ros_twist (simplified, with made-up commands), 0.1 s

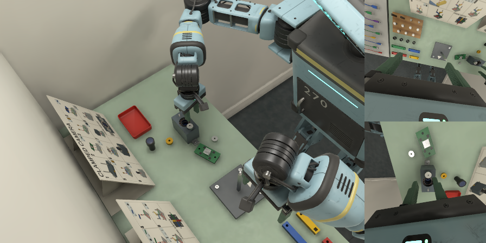R 389 -329 174, 0 0 -100, 98 19 0, 36. L 485 116 406, 0 0 -100, 0 -100 0, 110. Base. Camera 761 294 1208, -26 -50 -83, -81 58 -9

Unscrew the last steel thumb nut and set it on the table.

right_twist: {linear: {x: 0.025, y: -0.025, z: -0.150}, angular: {x: 0.00, y: 0.01, z: -1.62}}
right_gripper: {position: 0.036}
left_twist: {linear: {x: 0.000, y: 0.000, z: 0.000}, angular: {x: 0.00, y: 0.00, z: 0.00}}
left_gripper: {position: 0.110}
cmd_vel: {linear: {x: 0.000, y: 0.000}, angular: {z: 0.00}}
